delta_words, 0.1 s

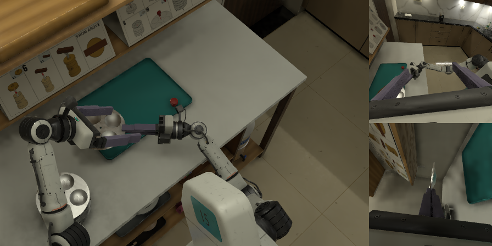R -64 1537 909, -100 0 -2, 0 100 0, 2. L -60 1187 717, 76 50 42, 60 -27 -76, 128. Base. Camera 2466, 8 85 52, 100 -10 0

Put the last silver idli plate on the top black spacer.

R left 21 up 7 near 49 ccw 1 tipleft 1 close 1 L right 0 tipaway 0 B500500500
